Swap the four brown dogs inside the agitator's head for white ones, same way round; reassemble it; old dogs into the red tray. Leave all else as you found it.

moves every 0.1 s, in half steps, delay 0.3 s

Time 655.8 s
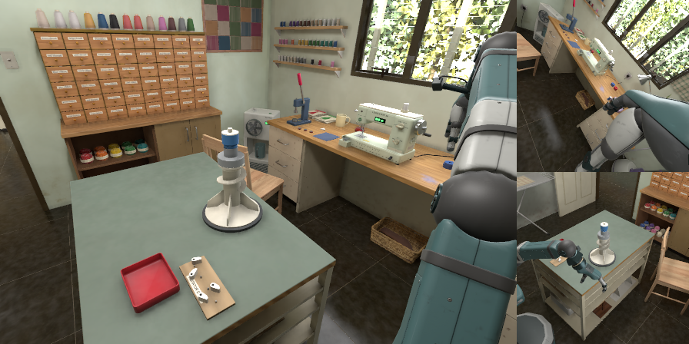C528 R625554415500600500555500584096t515488623i521606624m504606625e570544323

hold
R500496500
R500490500e500490500
R500478500e498476498
R500466500e498462498
R500456500e500458500
R500448500e504458504
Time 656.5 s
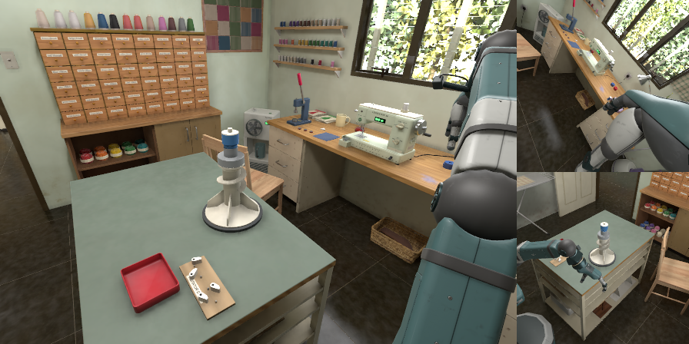C528 R625552415500600500555500584096t515488623i521606624m504606625e570542323

R500444500e505462508
R500450500e504460506
R500456500e500458502
R500458500e500458500
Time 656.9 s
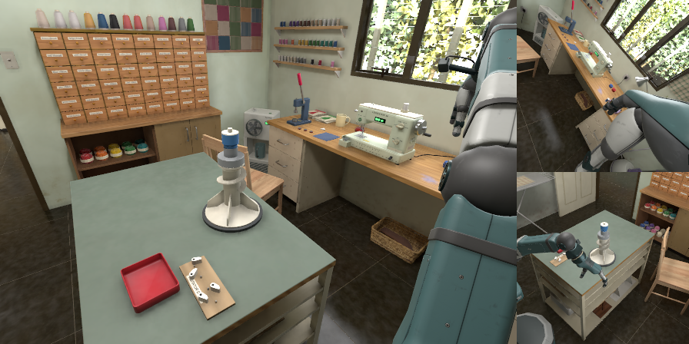C528 R625542415500600500555500584096t515488623i521606624m504606625e571534324

R500458500e500456500
R500458500e500456500
R500458500e498456498
R500456500e500456500
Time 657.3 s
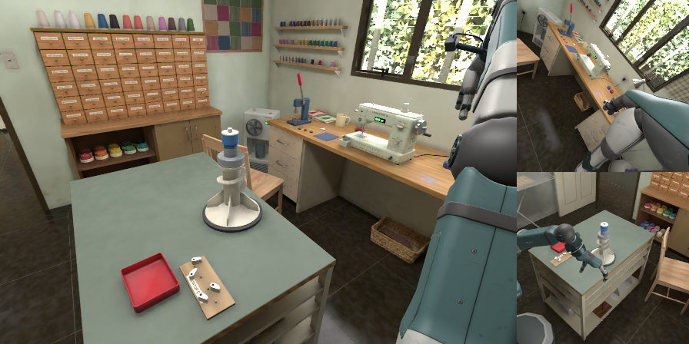C528 R625533415500600500555500584096t515488623i521606624m504606625e571526324

R500454500e500456500
R500454500e500456500
R500456500e500456500
R500458500e500456500
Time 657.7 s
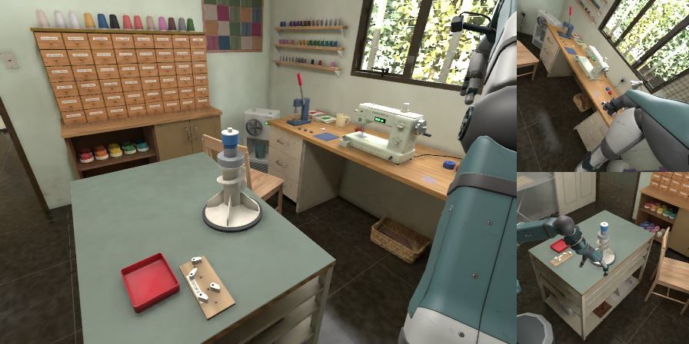C528 R625524415500600500555500584096t515488623i521606624m504606625e571517324

R500458500e498456498
R500458500e498454498
R498456500e500454500
R498454500e500456500
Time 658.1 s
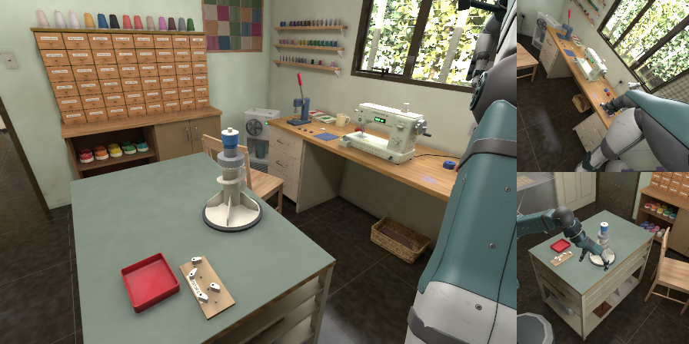C528 R625515415500600500555500584096t515488623i521606624m504606625e571508324

R500456500e500456500
R500464500e496452496
R500474500e495452490
R500482500e494468494
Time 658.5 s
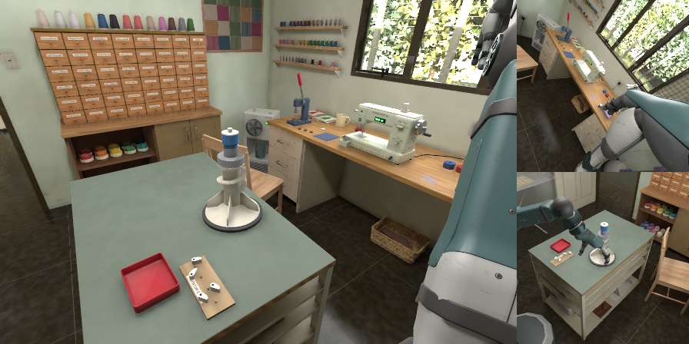C528 R625506415500600500555500584096t515488623i521606624m504606625e571498324

R500492500
hold
hold
hold
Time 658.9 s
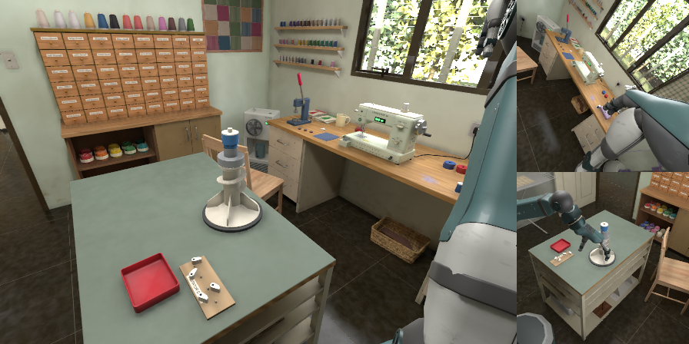C528 R625502415500600500555500584096t515488623i521606624m504606625e570492322

R488502495500498500500t500504501i500496501m500495500
R472504492500496500500t500512501i500488501m500488500
R445508486500492500500t500510501i500486501m500488500
R419514481500490500500t500512500i500489500m500488500
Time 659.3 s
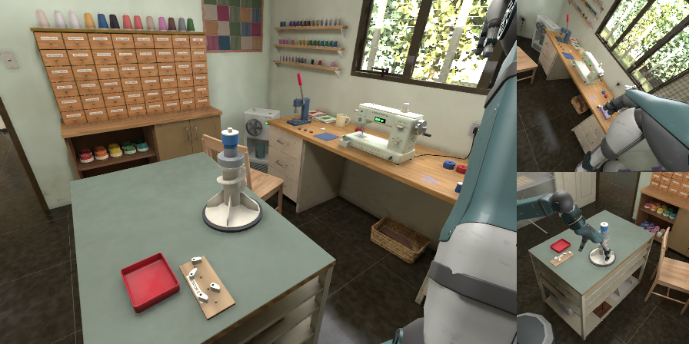C528 R625502415500600500554500584096t515489623i521605625m504605625e569491322

R395520475500486500500t500503500i500499500m500499500
R382522472500482500500t500513501i500494501m500496500
R374522471500480500500t500503500i500499500m500499500
R372524471500478500500t500512500i500492500m500494500
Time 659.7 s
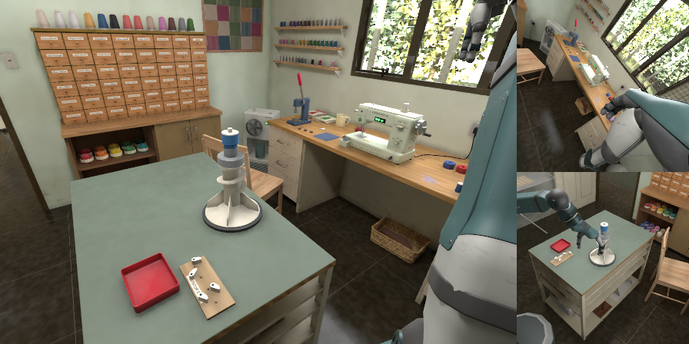C528 R610505411500600500548500588074t515502624i521591626m504592625e559483310

R372524471500478502500t500498499i500500499m500497500
R372524471498476502500t500507500i500497500m500496500
R370524473498474502500t500495500i500502500m500499500
R370524473500472502500t500496500i500502500m500501500
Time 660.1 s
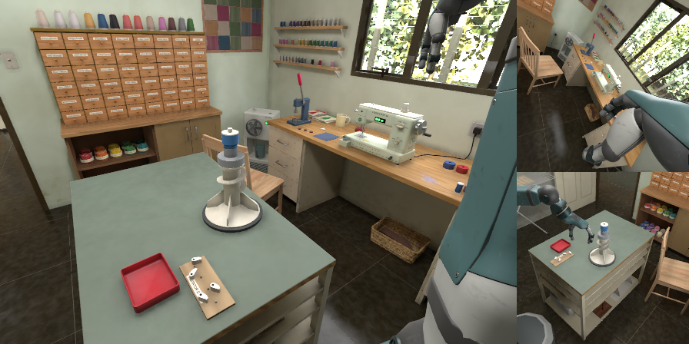C528 R585510405500600501534499594061t515511625i521585626m504588625e548478294

R368524473500472502500m500501500
R368524471500470502500
R368524473498470502500
R368524473498468502500
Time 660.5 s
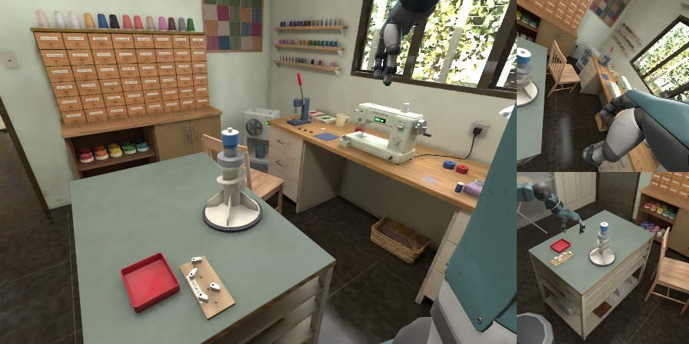C528 R559516398501600500516499599066t515507625i521588626m504588625e544477283

R366524473500468502500
R366524471500466502500
R366524469500466502500
R364524471500466502500
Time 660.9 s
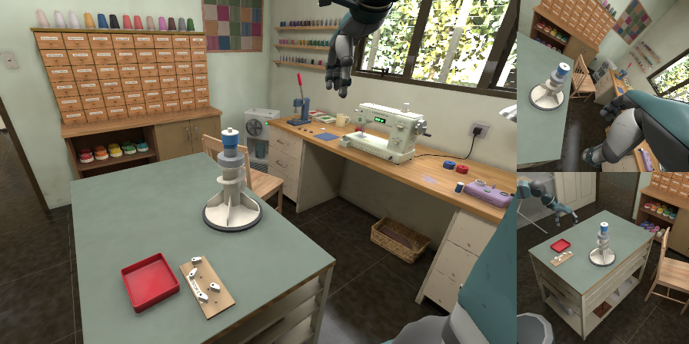C528 R534521393501600500494500600067t515506625i521588626m504588625e544477276

R364524471500466502500
R364524471498466502500
R364524469498468502500
R364524469500468502500
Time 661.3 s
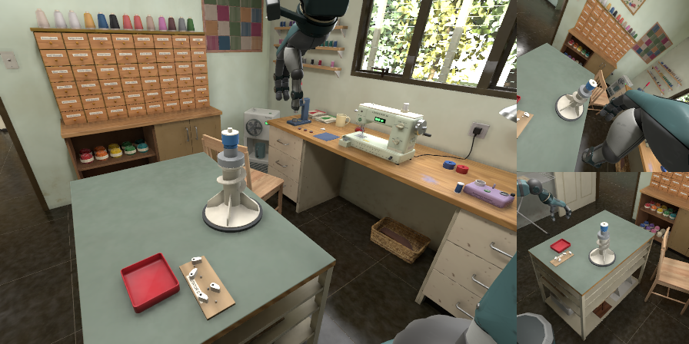C528 R508526387501600501470500596067t515506625i521588626m504588625e546477275

R364524469500468502500
R364524469500470502500
R364524469500472502500
R364526467500472502500
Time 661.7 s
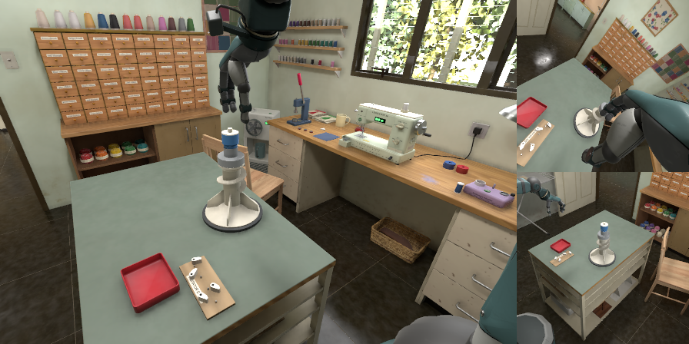C528 R483531381501600500450500586067t515506625i521588626m504588625e544477281

R366524467500474502500
R366524467500474500500
R366526467500476500500
R366526467500478502500
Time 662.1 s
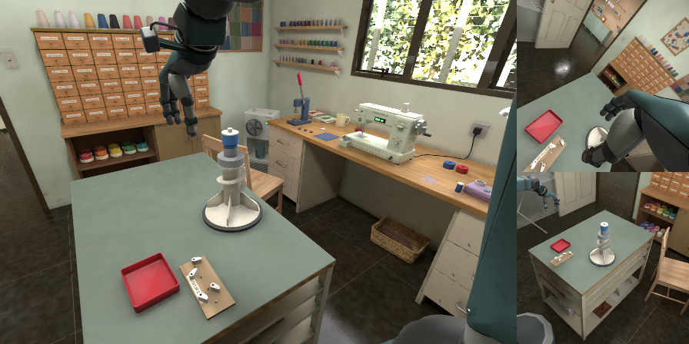C528 R457536375500600500434500575067t515506625i521588626m504588625e537477289

R366526467500480502500
R370524467500480502500
R382522470500482502500
R399520475500486502500
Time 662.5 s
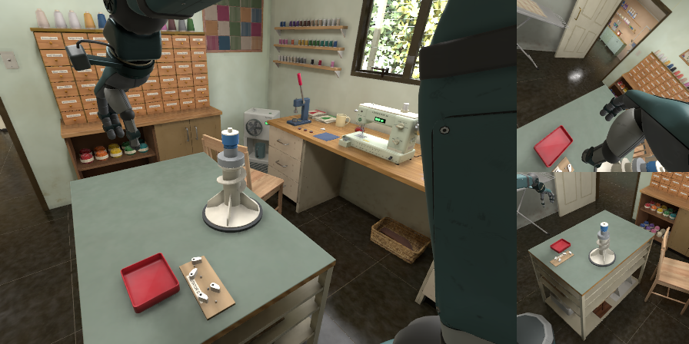C528 R431541368500600500422500563067t515506625i521588626m504588625e524480298

R427514481500490502500
R453508487
R476504492500498502500
R492502497
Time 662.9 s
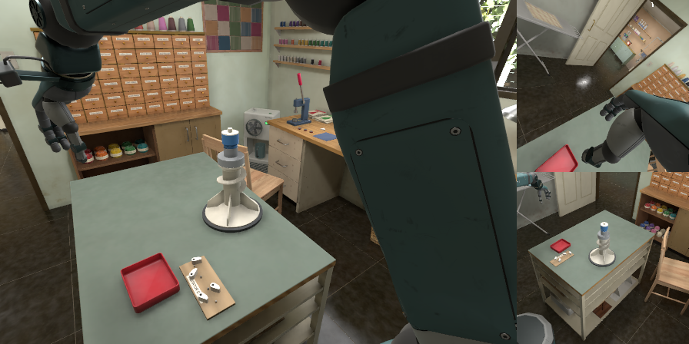C528 R411545364501600500416500554067t515506625i521588626m504588625e511486303

hold
R500498500500500500500
hold
R500500500
hold
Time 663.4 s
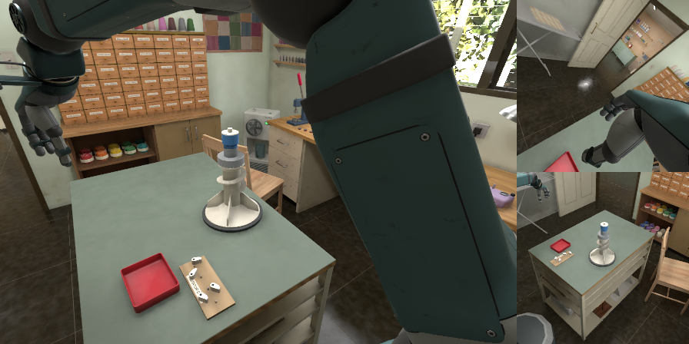C528 R408546363500600500416500554067t515506625i521588626m504588625e509487303

B500500495
B500500487
B500500477
R502500502 B500500468
B500500459
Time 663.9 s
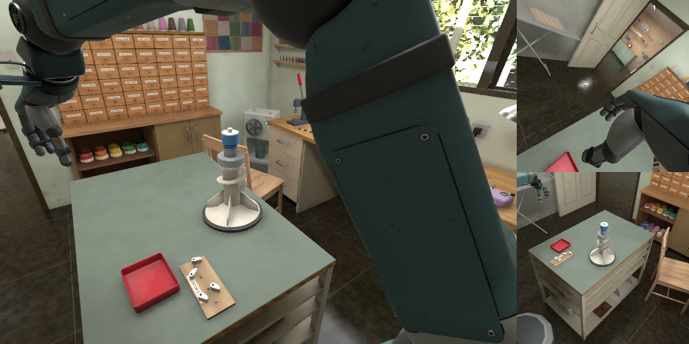C528 R409546364500600500416500554067t515506625i521588626m504588625e510487304

R502500502 B500500451
B500500443
B500500436
R500498502 B500500429
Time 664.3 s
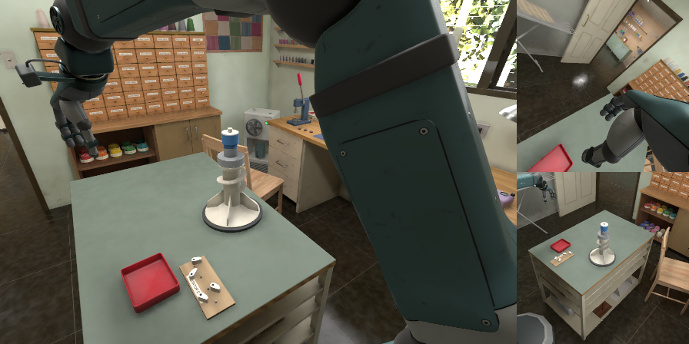C528 R419546377500600500422500562067t515506625i521588626m504588625e514487308

B500500424
R502500502 B500500420
B500500417
B500500414
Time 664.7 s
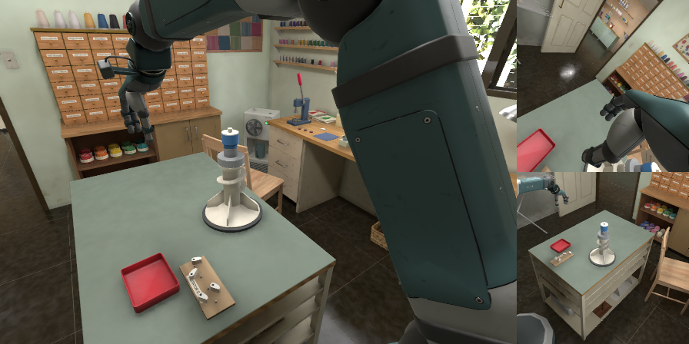C528 R441545401500600500435500576067t515506625i521588626m504588625e522487315

B500500413
B500500413
B500500414
B500500415
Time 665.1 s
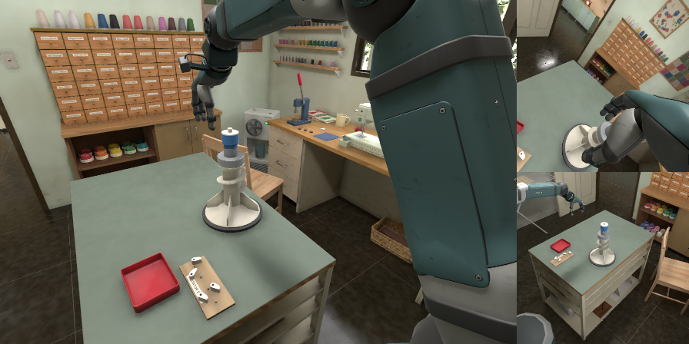C528 R476546423500600500454500589067t515506625i521588626m504588625e534487321

B500500419
B500500423
B500500428
B500500434
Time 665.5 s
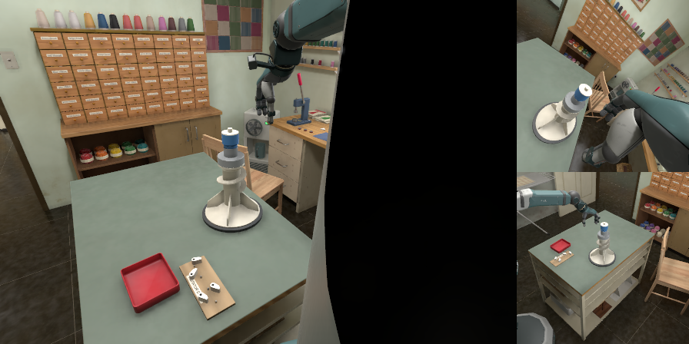C528 R515546437500600500477500597067t515506625i521588626m504588625e547487324

B500500440
R500500500 B500500448
B500500456
R498500499 B500500466
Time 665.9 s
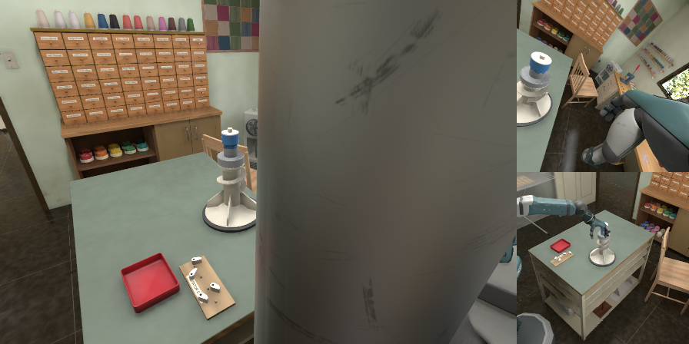C528 R550546441500600500497500600067t515506625i521588626m504588625e558487324

B500500475
R498498499 B500500484
R497498501 B501500493
B508500498
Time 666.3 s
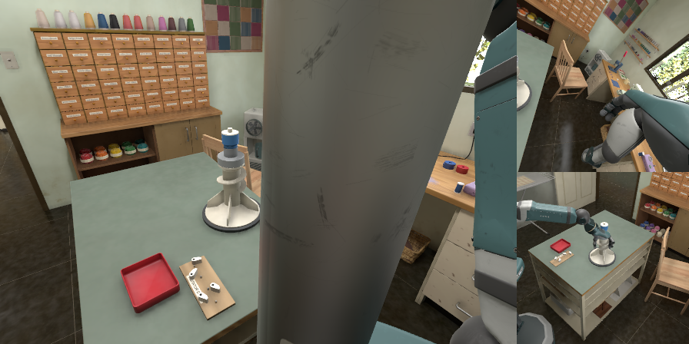C528 R570546440500600500509500600067t515506625i521588626m504588625e563487323

B522500501
B538500500
B551500500
B558500500
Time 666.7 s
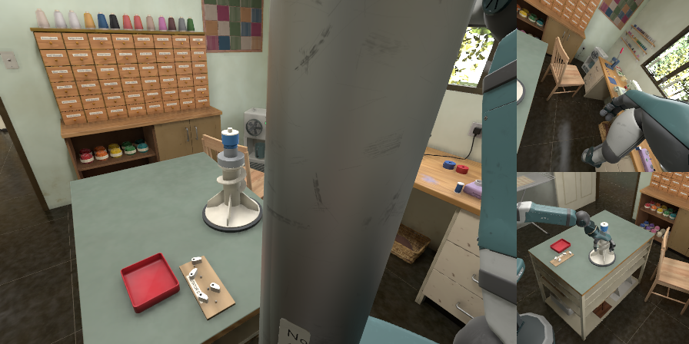C528 R573545441500600500511500599067t515506625i521588626m504588625e565487326

B560500500
B557500500
B549500500
B537500500
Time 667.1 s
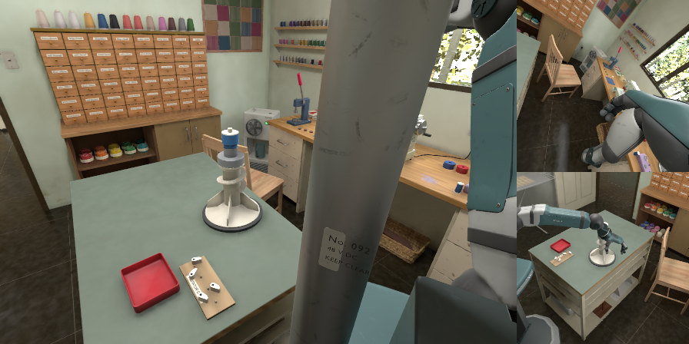C528 R584546460500600500511500599067t515506625i521588626m504588625e576487346

B521500500
B507500503
B500500512
B500500525
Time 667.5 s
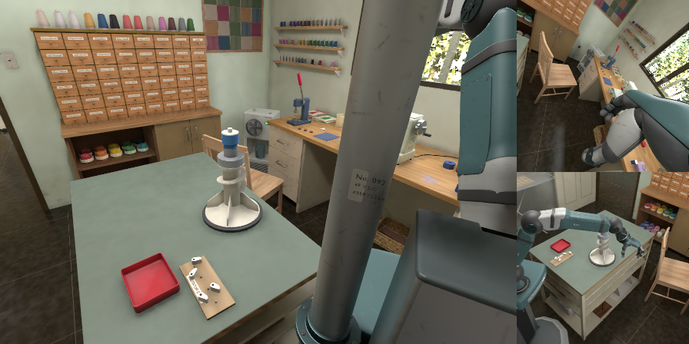C528 R593546477500600500511500599067t515506625i521588626m504588625e584487360

B502500539
R499502502 B504500551
R497500501 B505500561
B505500570
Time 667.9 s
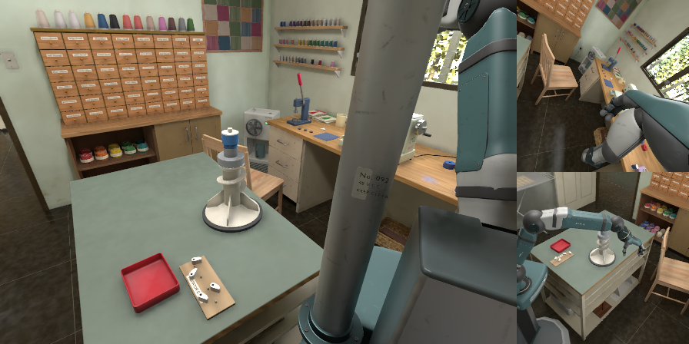C528 R585545477500600500507500600067t515506625i521588626m504588625e581487361

B505500576
R498500499 B506501580
B506501581
B506501580
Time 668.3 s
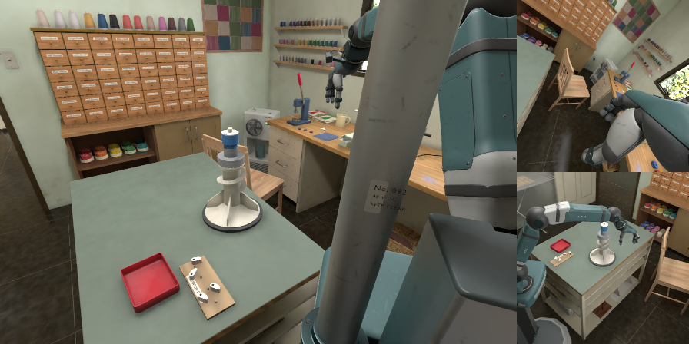C528 R555546479500600500489500599067t515506625i521588626m504588625e571487363

B505500577
B505500572
B505500564
B504500554
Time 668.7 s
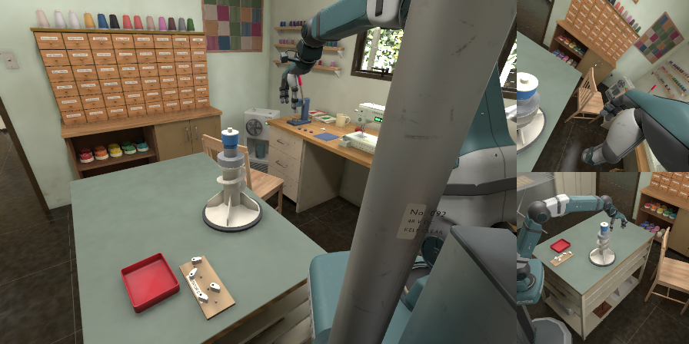C528 R516546473500600500466500594067t515506625i521588626m504588625e559487364

R501500502 B503500543
R503500501 B502500530
B501500516
R503500503
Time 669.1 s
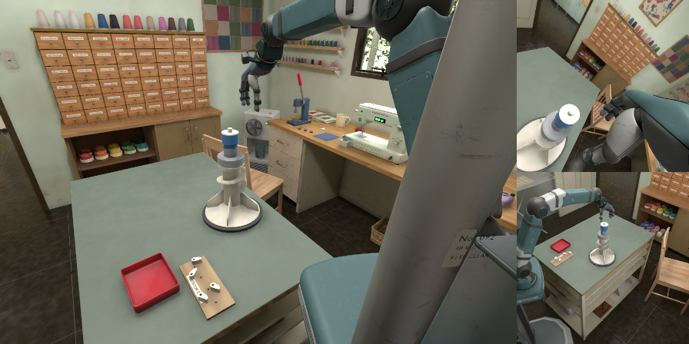C528 R489546462500600500450500587067t515506625i521588626m504588625e550487362

hold
hold
hold
R500500500 E502500
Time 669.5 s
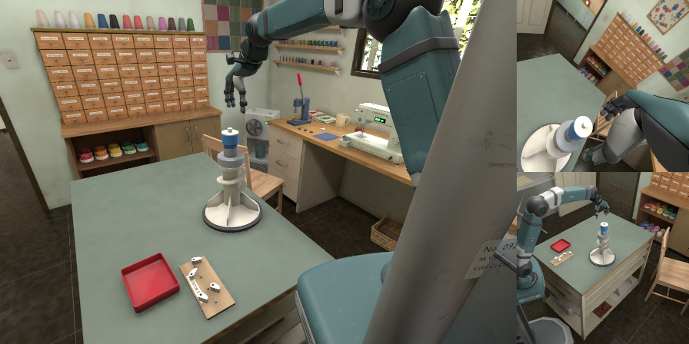C528 R483546459500600500447500585067t515506625i521588626m504588625e549487362

E518503
E547507
E583513
E613518
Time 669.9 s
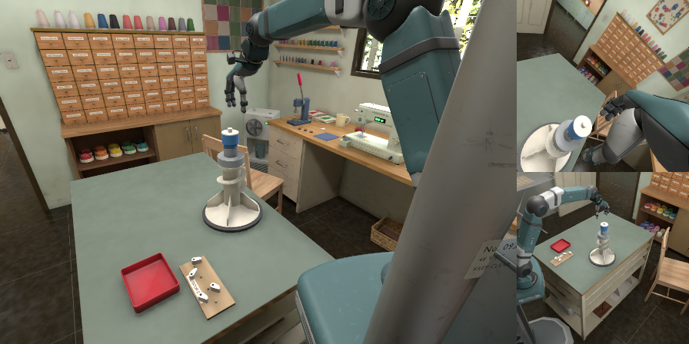C528 R484546459500600500447500585067t515506625i521588626m504588625e549487362

E630520
E630520
E611517
E578512
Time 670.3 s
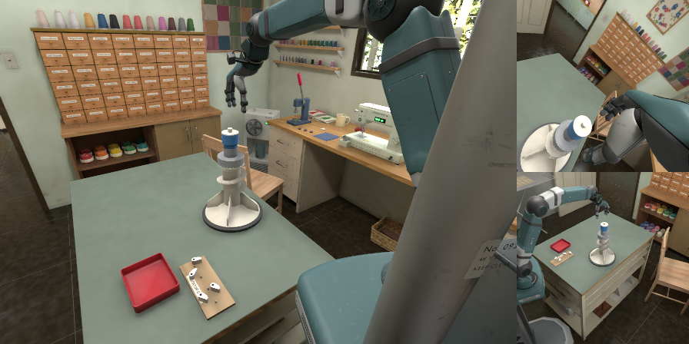C528 R484546459500600500447500585067t515506625i521588626m504588625e549487362

hold
R500500500
hold
hold
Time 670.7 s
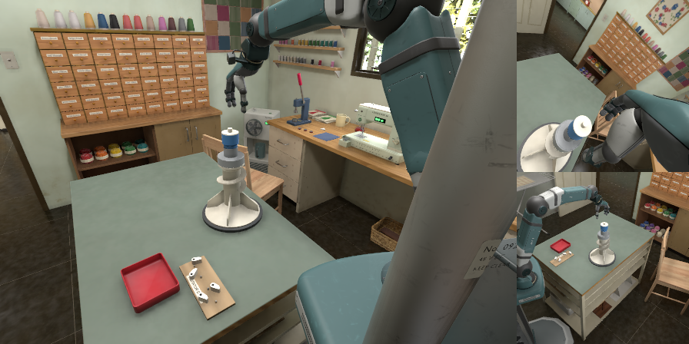C528 R484546459500600500447500585067t515506625i521588626m504588625e549487362

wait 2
R500500500t500499500m500501500
R496508505
R493518510
R484534521
